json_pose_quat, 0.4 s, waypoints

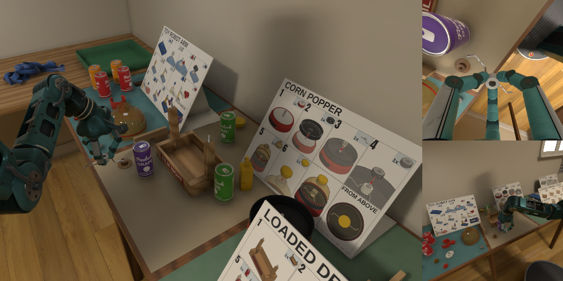R 293 351 887, -1 -1 -100, -98 -19 1, 17, tips 0 -16 152, 14 8 153, -15 9 152. Base. Camera 275 -392 1455, 34 72 -60, 90 -44 -1
{"arm": {"position": [0.293, 0.351, 0.887], "rotation": [0.005, 0.772, -0.635, -0.001], "gripper": 0.017, "thumb": [0.000, -0.016, 0.152], "index": [0.014, 0.008, 0.153], "middle": [-0.015, 0.009, 0.152]}, "base": [0.000, 0.000, 0.000]}

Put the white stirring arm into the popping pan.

{"arm": {"position": [0.306, 0.257, 0.905], "rotation": [0.008, 0.670, -0.742, 0.000], "gripper": 0.002, "thumb": [0.000, -0.001, 0.144], "index": [-0.006, -0.003, 0.140], "middle": [0.003, -0.002, 0.141]}}
